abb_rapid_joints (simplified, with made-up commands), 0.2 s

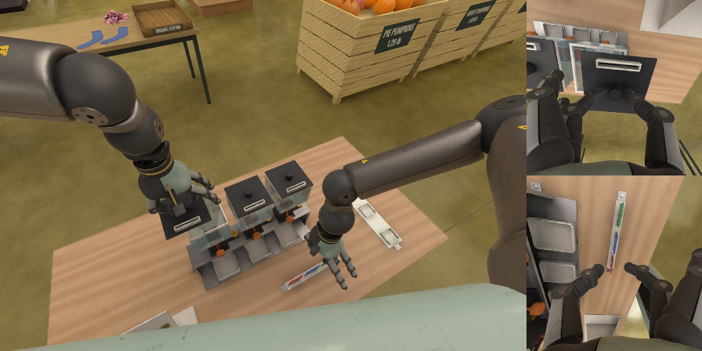R joints 87 41 -125 129 -63 -22 -41, 311 -207 184, -5 -3 -100, -83 -56 6, 29, tips 0 -25 145, 23 103 129, 0 23 147, -23 103 129. L joints 123 35 -114 132 -70 16 116, 394 148 417, 0 1 -100, -37 93 1, 16, tips 0 19 144, 23 -78 145, 0 -14 146, -23 -78 145. Torso joints 887. Base. Camera 128 -10 865, 59 -7 -80, -12 -99 0
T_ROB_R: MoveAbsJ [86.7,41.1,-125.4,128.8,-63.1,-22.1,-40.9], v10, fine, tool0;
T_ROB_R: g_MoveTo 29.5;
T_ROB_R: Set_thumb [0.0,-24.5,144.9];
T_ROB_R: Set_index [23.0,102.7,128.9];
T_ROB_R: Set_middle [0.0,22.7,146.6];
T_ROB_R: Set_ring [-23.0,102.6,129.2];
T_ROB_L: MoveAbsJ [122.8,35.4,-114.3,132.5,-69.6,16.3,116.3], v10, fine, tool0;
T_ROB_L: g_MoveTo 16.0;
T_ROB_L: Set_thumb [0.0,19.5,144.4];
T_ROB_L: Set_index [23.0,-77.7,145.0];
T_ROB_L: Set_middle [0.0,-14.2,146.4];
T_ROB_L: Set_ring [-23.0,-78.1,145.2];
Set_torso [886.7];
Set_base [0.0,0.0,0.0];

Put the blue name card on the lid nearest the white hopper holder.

T_ROB_R: MoveAbsJ [78.1,41.0,-126.3,121.7,-57.2,-27.0,-39.1], v300, fine, tool0;
T_ROB_R: g_MoveTo 29.7;
T_ROB_R: Set_thumb [0.0,-24.6,144.8];
T_ROB_R: Set_index [23.0,102.2,129.1];
T_ROB_R: Set_ring [-23.0,101.9,129.2];
T_ROB_L: MoveAbsJ [120.2,30.2,-113.5,129.4,-67.8,15.0,117.4], v200, fine, tool0;
T_ROB_L: g_MoveTo 1.2;
T_ROB_L: Set_thumb [0.0,7.1,139.8];
T_ROB_L: Set_index [23.0,-78.6,144.9];
T_ROB_L: Set_middle [0.0,4.6,137.5];
T_ROB_L: Set_ring [-23.0,-77.7,145.4];
Set_base [0.1,0.1,0.0];
